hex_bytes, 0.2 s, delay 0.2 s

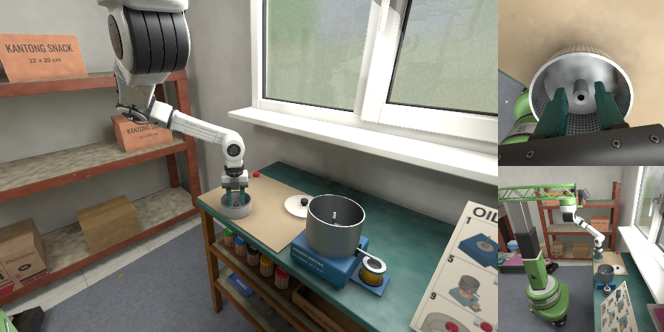R -61 513 759, 0 100 0, 100 0 5, 37. Base. Camera 562, -1 43 90, 100 2 0

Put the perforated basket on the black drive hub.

7FE80380B800800800FFF800800800
